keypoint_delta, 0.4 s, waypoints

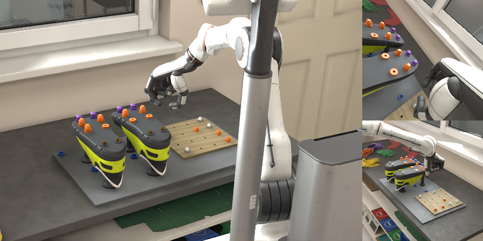R -20 831 1805, -1 100 -1, -88 -1 48, 12, tips 24 43 154, 25 91 157, 9 62 105, -14 57 94, -31 55 85. Base. Camera 981, 2 44 90, 100 -4 0

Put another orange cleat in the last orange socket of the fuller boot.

R596594584498500503506501499t500500500i500500500m500500500r500500500l500500500
